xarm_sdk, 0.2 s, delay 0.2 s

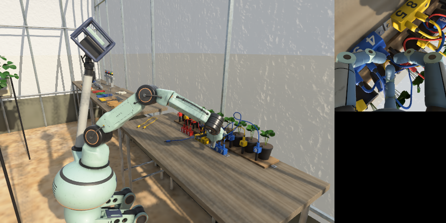R 554 -319 67, 57 50 -65, 54 37 76, 16, tips 0 -17 133, 14 7 132, -13 8 132. Base. Camera -234 -1079 561, 50 81 -30, 85 -52 -1
arm.set_servo_cartesian([554.5, -318.8, 67.1, 130.7, -3.3, 128.0])
arm.set_gripper_position(96)
arm.move_thumb(0.0, -17.0, 132.9)
arm.move_index(13.7, 7.5, 132.3)
arm.move_middle(-13.5, 7.5, 131.8)
base.move(0.0, 0.0, 0.0)

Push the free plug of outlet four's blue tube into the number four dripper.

arm.set_servo_cartesian([517.1, -296.2, 110.1, 137.2, -4.9, 140.0])
arm.set_gripper_position(140)
arm.move_thumb(0.0, -20.0, 132.9)
arm.move_index(16.6, 9.4, 132.9)
arm.move_middle(-17.3, 9.9, 132.9)
base.move(-0.1, 0.0, 0.0)
